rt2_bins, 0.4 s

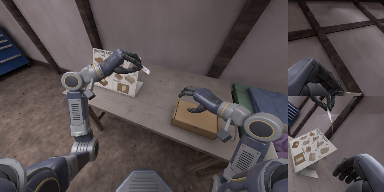R 401 -190 256, 47 33 -82, 67 47 57, 58, tips 15 10 125, 21 83 126, 4 84 126, -12 84 122, -27 86 109. L 471 19 397, 32 -85 -43, -17 39 -90, 0, tips 15 -40 123, 20 -50 125, 4 -52 125, -12 -49 121, -28 -49 109. Base. Head 0 48. Camera 110 -2 625, 67 0 -74, 0 -100 0

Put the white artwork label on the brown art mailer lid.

0 128 128 128 128 128 128 99 128 128 128 128 128 128 128 128 128 128 128 128 128 128 128 128 128 128 128 128 128 255 128 128 128 128 128 128 128 128 128 128 128 128 128 128 128 97 74 138 128 128
